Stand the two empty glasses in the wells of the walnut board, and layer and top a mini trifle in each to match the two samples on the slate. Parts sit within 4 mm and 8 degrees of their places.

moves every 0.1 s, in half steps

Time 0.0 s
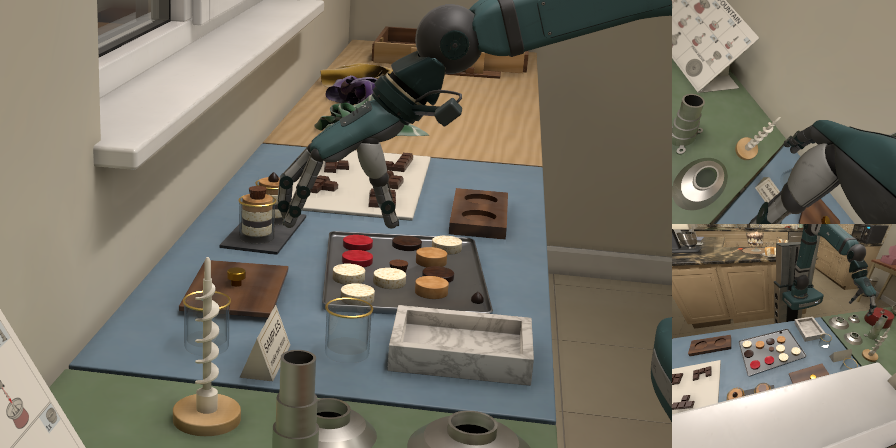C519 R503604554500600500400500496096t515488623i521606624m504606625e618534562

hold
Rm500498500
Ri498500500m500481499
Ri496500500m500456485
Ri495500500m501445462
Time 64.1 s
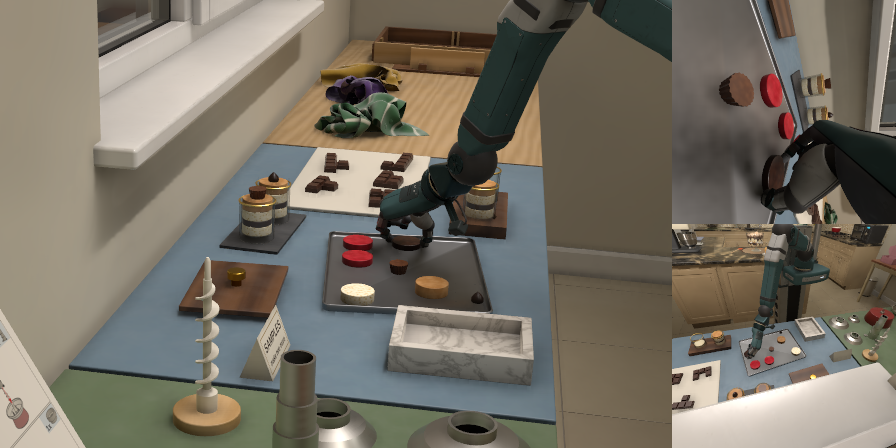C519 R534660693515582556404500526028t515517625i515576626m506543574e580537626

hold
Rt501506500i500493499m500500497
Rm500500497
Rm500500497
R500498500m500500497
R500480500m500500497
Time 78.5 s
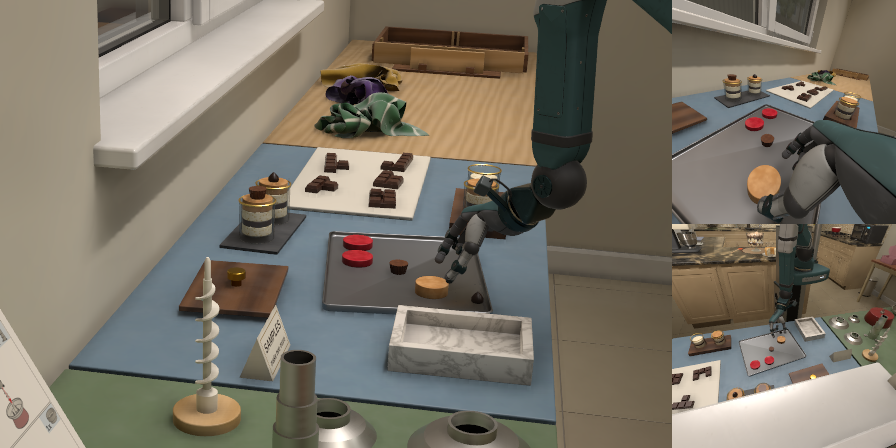C519 R546653644448585495489500599040t515509624i515585626m506543574e582521616

hold
hold
R484506499500496500500
R470514497500494500500
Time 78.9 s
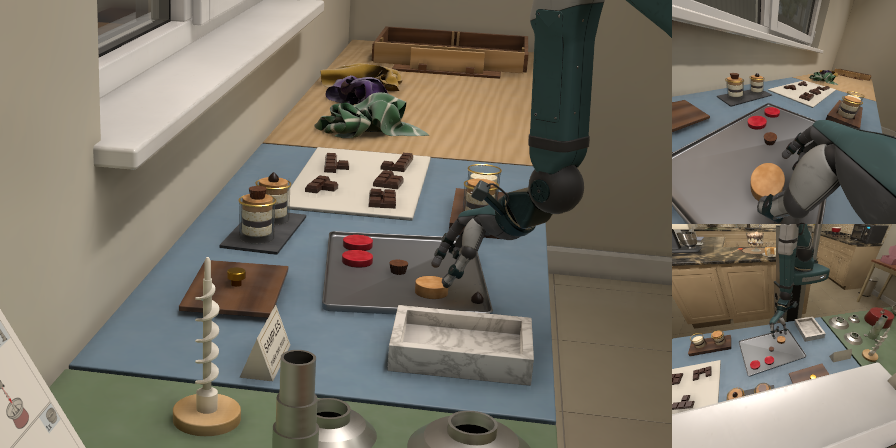C519 R544654644448585494487500599040t515509624i515585626m506543574e581523616

R476520497
R490522498t500506500i500496500
R496516500500500500500t500512500i500490500
R498510500i500490500
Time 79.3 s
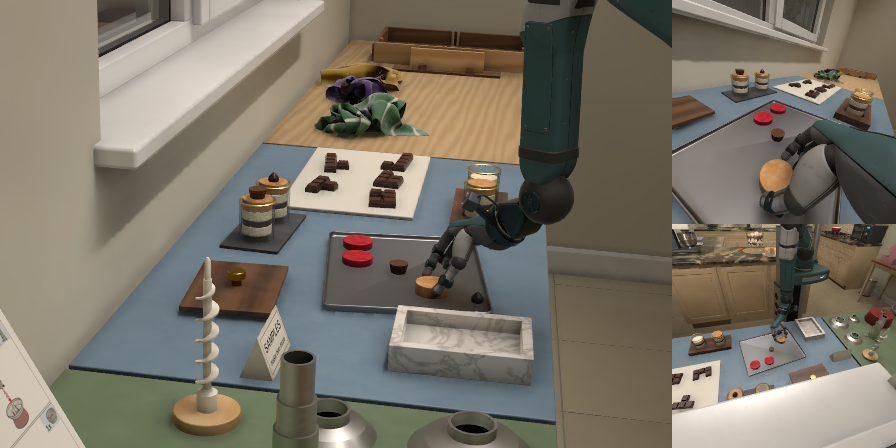C519 R541658643448585493486500599030t515516624i515578626m506543574e578527617

R500506500t500501500i500496500
Rt500501499i501497499m500500499
Rt500502499i501496499m500500497
Rt500506499i500494499
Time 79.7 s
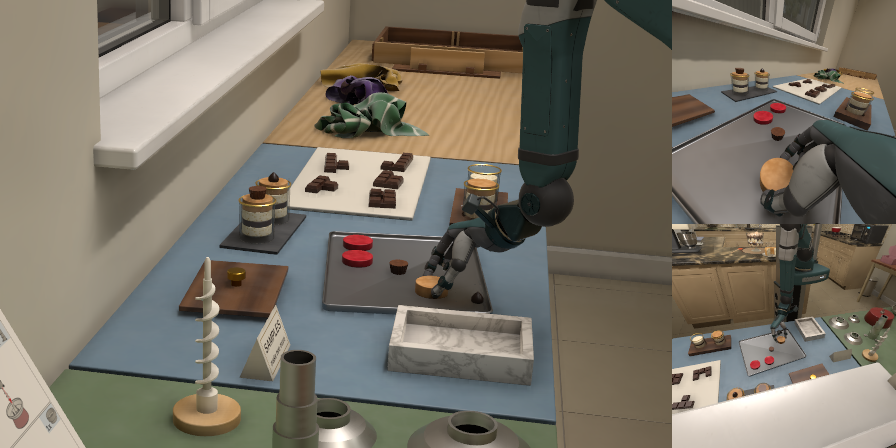C519 R541659643448585493486500599029t515516624i515577625m506543572e577528617

Rm500500497
Rm500500497
Rm500500497
R500496500i501496500m500500497
R500478500
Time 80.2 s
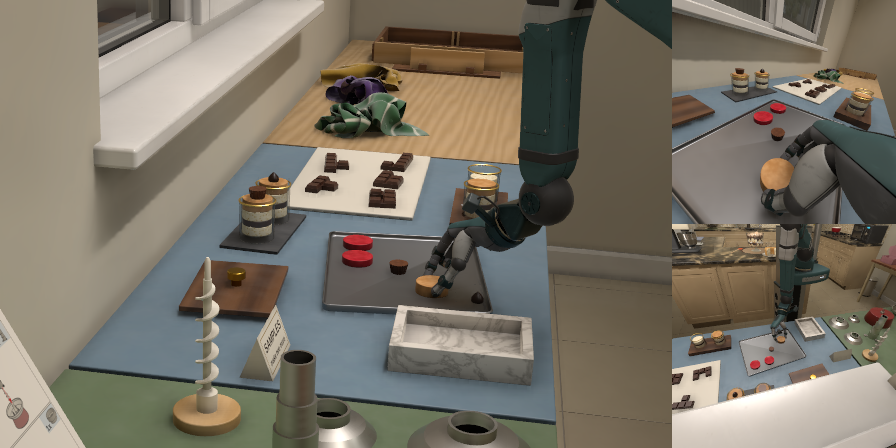C519 R541658643448585493486500599028t515517624i515576625m506543568e578527617

R500456502
R504426514500502500500
R511404532500506500500
R520410559500512500500
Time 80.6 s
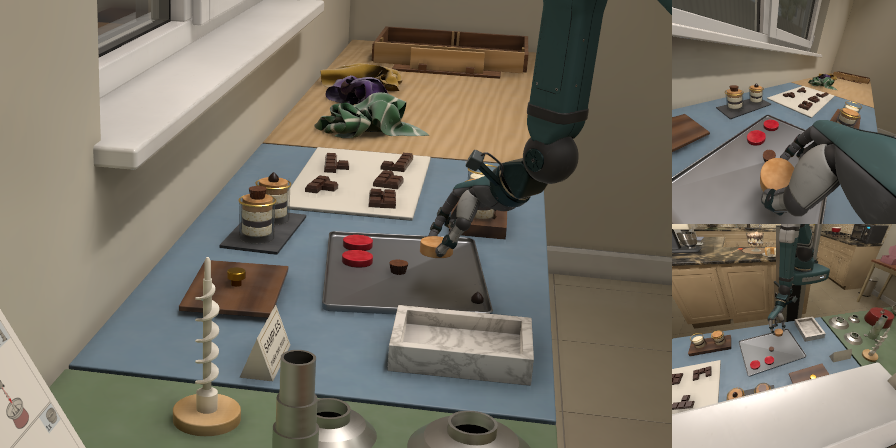C519 R543641648447585495490499599028t515517624i515577626m506543567e585514612

R527430587498518500500
R532454607498520500500
R536472615500522500500
R540486619500520500500
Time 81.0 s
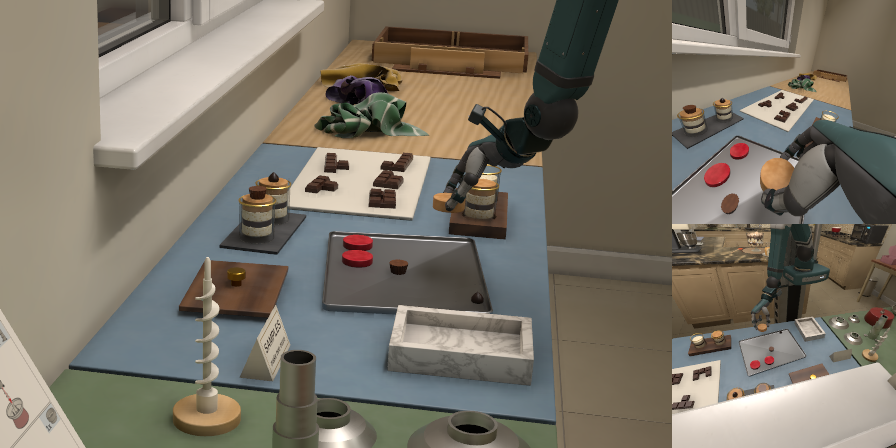C519 R549632671447585502505501600028t515517624i515577626m506543567e596507612

R542496621500520500500
R542500623502518500500
R542500623502518500500
R542500623500516500500
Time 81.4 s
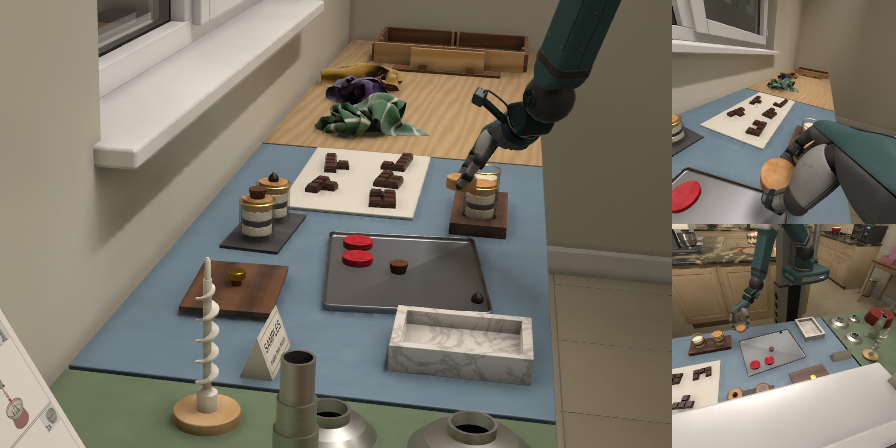C519 R557632697448585509519501598028t515517624i515577626m506543567e601513621

R542502621500514498500
R544502622502514500500
R544500622502514500500
R542500623502512500500
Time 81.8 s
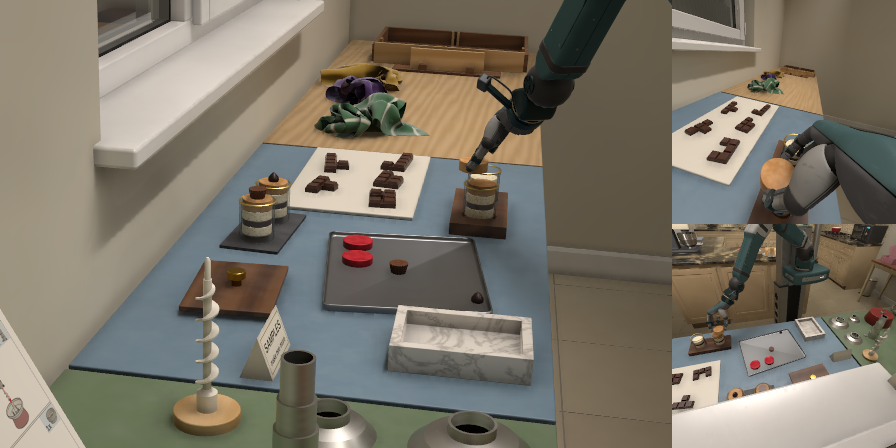C519 R565632724450585514528501596028t515517624i515577626m506543567e605522630

R540502619502512500500
R540508615502512500500
R538514605502510500500
R527526571502506500500
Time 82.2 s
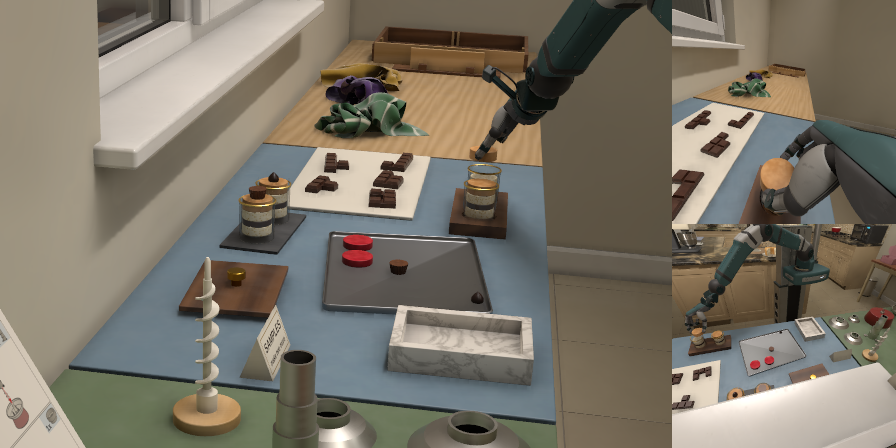C519 R573634747451585518535501594028t515517624i515577626m506543567e608537639

R515532535
R506524512
hold
hold
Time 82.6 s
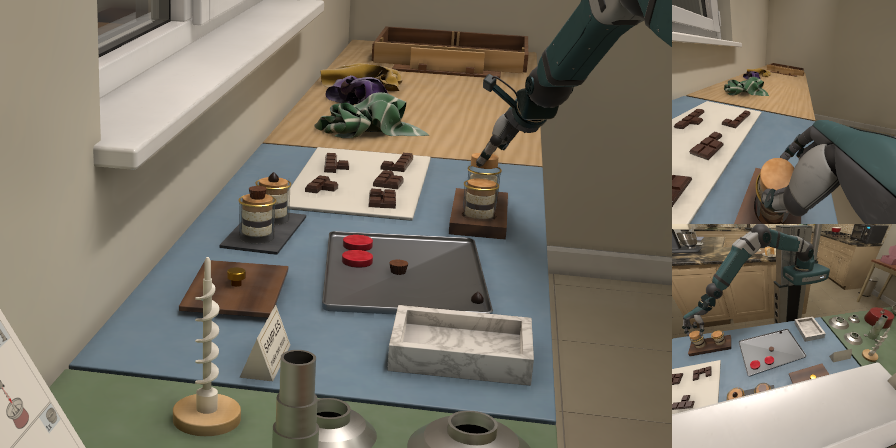C519 R574638750451585519536500593028t515517624i515577626m506543567e609544642

R502500500
hold
R500502500
R500506498t501505500i500495499m500501499
R498512498
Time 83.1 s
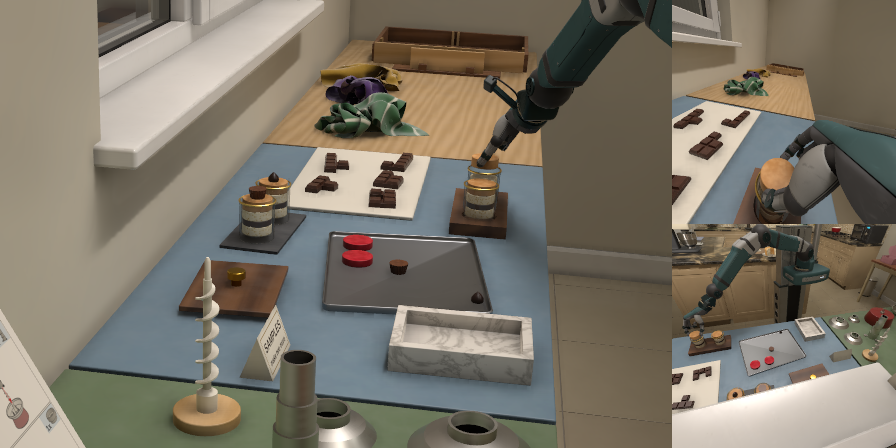C519 R574638750451585519536500593028t515517624i515577625m506544567e609544642

R500514498t501504500i500496500
R500510500t500501500i500499500m500499500
Rt499499499i500501500m500499501
Rt500497500i501503500
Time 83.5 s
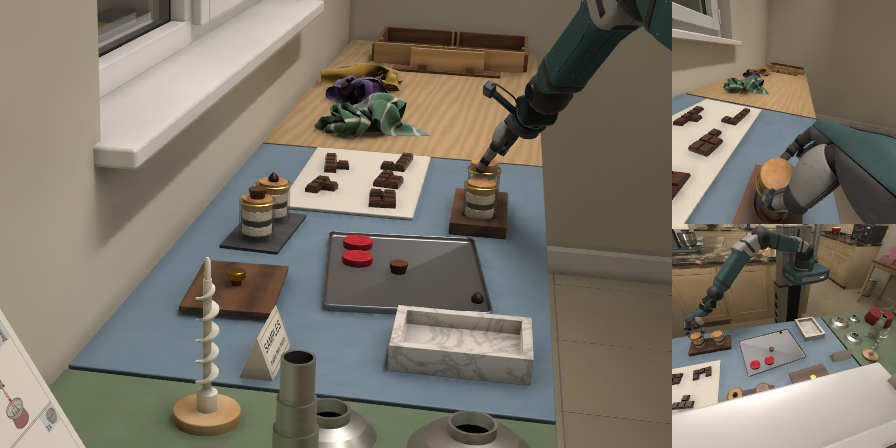C519 R574641749451585519536500593029t515516624i515577625m506544567e609546642

Rt500495500i501505500
Rt500493500i500507500m500500503
Rt500495500i500505500m500500505
Rm500500505
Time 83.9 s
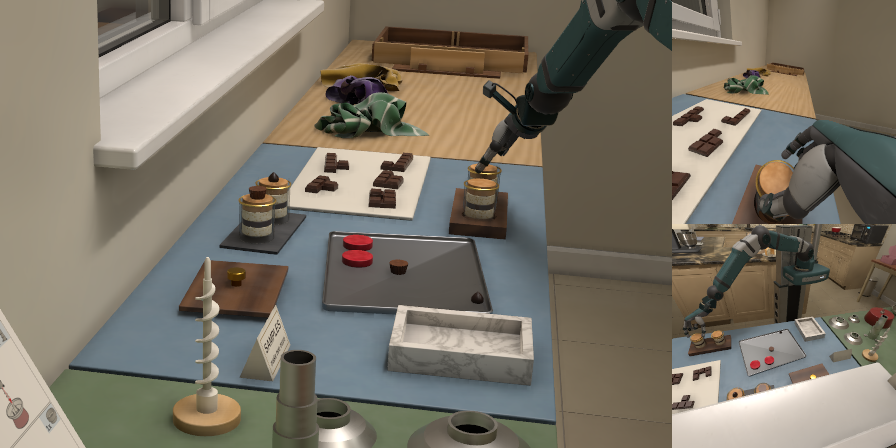C519 R574640749451585519536500593039t515510624i515584626m506543570e609546642

R500496500m500500504
R500480498
R498464492t500506500i500494500m500500502
R485462467500498500500i500490500
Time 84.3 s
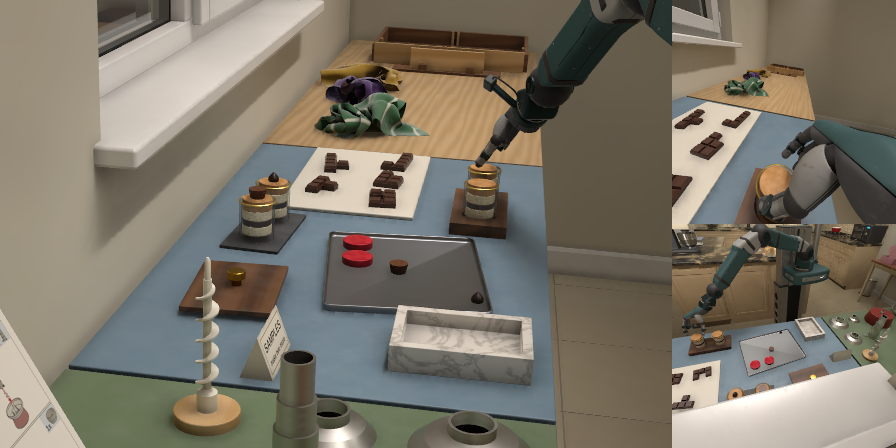C519 R573637749451585519536500593038t515510624i516583626m506543574e609542641

R472468439500494500500i500495500
R459480413500492500500t500504500i500495500
R450492398500488500500
R446500390500488500500t500503500
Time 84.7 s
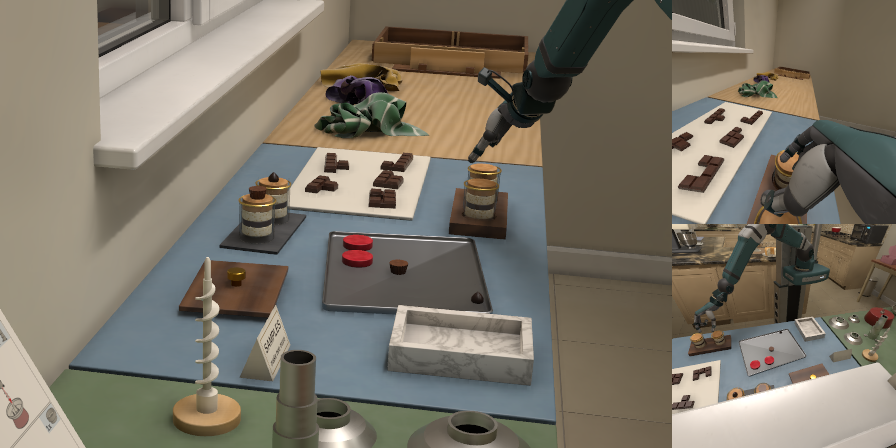C519 R566632732449585517530499595028t515516624i516575626m506543574e606528634

R444502386498486502500t500501500i500498499
R444502386498486502500t500504500i500494499m500500498
R444502386498484502500t501501500i500498500m500501500
R442500388498484500500t500504500i500496500m500500498
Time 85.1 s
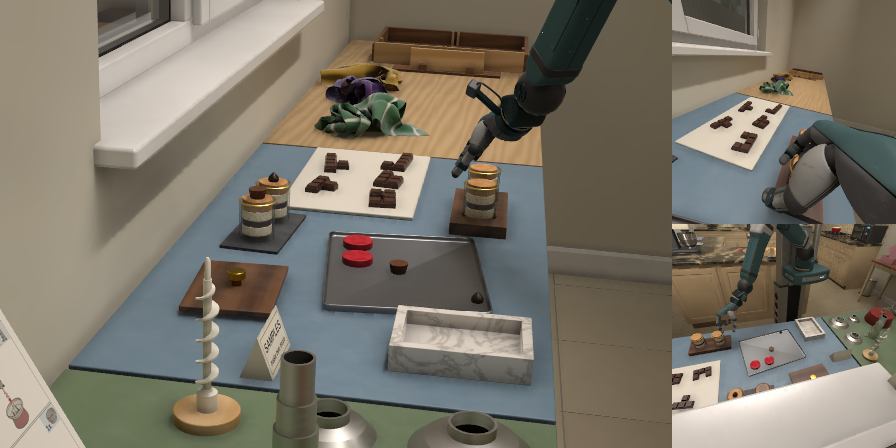C519 R555632708447584511520499598023t515519624i516571625m506543573e601518626

R442502388498482500500t500500501i500503500m500500501
R442506386500482502500
R442510388500482502500t500499500
R444526390498482502500
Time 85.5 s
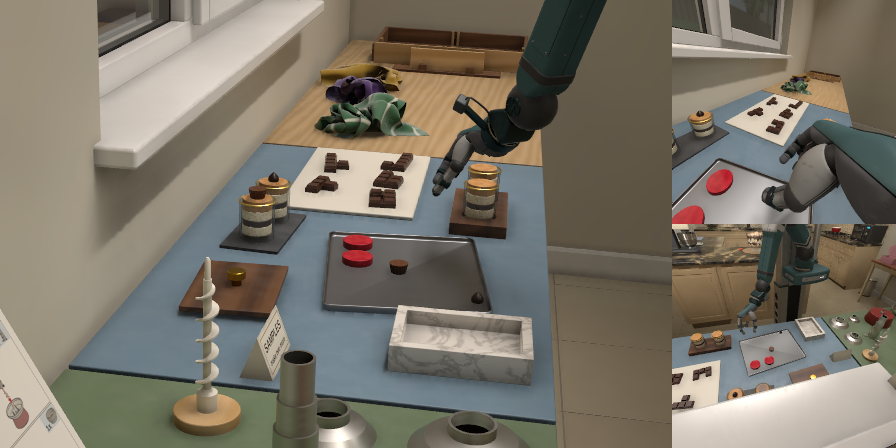C519 R544633684446584505508499600024t515519625i516574625m506543574e595513618

R446542398498482502500
R455566416500484500500
R468582437500488500500
R481574465500494500500
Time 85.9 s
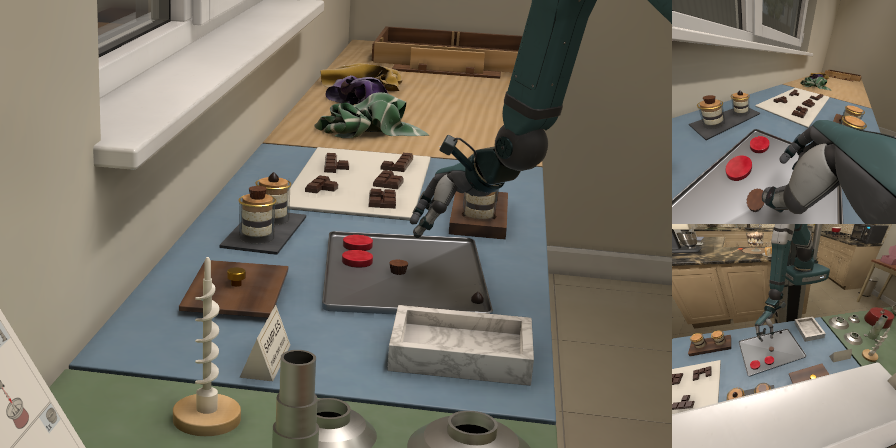C519 R536646666445583498496500600024t515519624i516574625m506543574e585520618

R489554484
R496528494500500500500
R498508498500500500500
hold
